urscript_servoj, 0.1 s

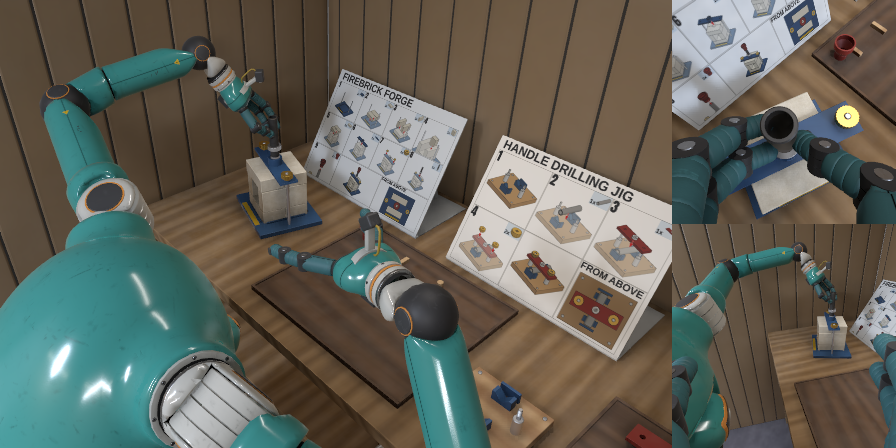R joints 54 64 20 139 128 -57 82, 301 -92 362, 1 99 -14, 100 -2 -1, 126, tips 0 -75 146, 12 74 147, -12 74 147. L joints 129 119 -96 95 -59 65 -127, 504 497 231, 54 -29 -79, -57 -82 -8, 11, tips 0 14 144, 12 -16 147, -12 -12 146. Torso joints 399. Base. Camera -75 -728 895, 43 70 -57, 85 -53 0
servoj([0.9421, 1.1227, 0.3427, 2.4286, 2.2387, -1.0003, 1.4300]) # right
rq_move(0) # right
set_thumb([0.000, -0.075, 0.146]) # right
set_index([0.012, 0.074, 0.147]) # right
set_middle([-0.012, 0.074, 0.147]) # right
servoj([2.2485, 2.0810, -1.6766, 1.6528, -1.0297, 1.1395, -2.2152]) # left
rq_move(233) # left
set_thumb([0.000, 0.014, 0.144]) # left
set_index([0.012, -0.016, 0.147]) # left
set_middle([-0.012, -0.012, 0.146]) # left
set_torso([0.399])
set_base([0.000, 0.000, 0.0000])

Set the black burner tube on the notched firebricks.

servoj([0.9410, 1.1223, 0.3440, 2.4288, 2.2392, -1.0008, 1.4298]) # right
servoj([2.2271, 2.0881, -1.6968, 1.6708, -1.0231, 1.0969, -2.2297]) # left
rq_move(254) # left
set_thumb([0.000, -0.010, 0.131]) # left
set_index([0.012, 0.011, 0.133]) # left
set_middle([-0.012, 0.006, 0.137]) # left
